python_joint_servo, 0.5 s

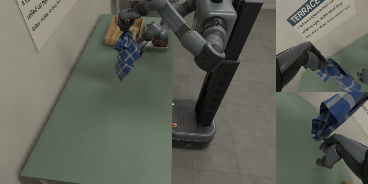R joints 38 23 -62 118 9 -83 42, 485 83 140, 18 -8 -98, 81 58 10, 34, tips 17 22 124, 26 72 124, 6 72 124, -13 40 66. L joints 52 95 -26 137 72 -71 66, 529 209 416, 21 -9 -97, -98 0 -22, 0, tips 17 -37 125, 24 -51 125, 6 -49 126, -14 -43 56. Torso joints 667. Base. Camera 391 1151 963, 5 -68 -73, -100 -8 1
right.servo_j([0.664, 0.396, -1.074, 2.052, 0.160, -1.453, 0.734])
right.gripper.move(0.034)
right.move_thumb(0.017, 0.022, 0.124)
right.move_index(0.026, 0.072, 0.124)
right.move_middle(0.006, 0.072, 0.124)
right.move_ring(-0.013, 0.040, 0.066)
left.servo_j([0.916, 1.652, -0.460, 2.394, 1.261, -1.239, 1.152])
left.gripper.move(0.000)
left.move_thumb(0.017, -0.037, 0.125)
left.move_index(0.024, -0.051, 0.125)
left.move_middle(0.006, -0.049, 0.126)
left.move_ring(-0.014, -0.043, 0.056)
torso.move(0.667)
base.move(0.000, 0.000, 0.000)

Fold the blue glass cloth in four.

right.servo_j([0.798, 0.352, -1.254, 2.013, 0.068, -1.566, 0.623])
right.move_thumb(0.017, 0.021, 0.124)
left.servo_j([0.914, 1.654, -0.459, 2.395, 1.261, -1.236, 1.153])
left.gripper.move(0.001)
left.move_thumb(0.019, -0.061, 0.116)
left.move_index(0.023, -0.038, 0.120)
left.move_middle(0.006, -0.038, 0.120)
left.move_ring(-0.013, -0.042, 0.057)
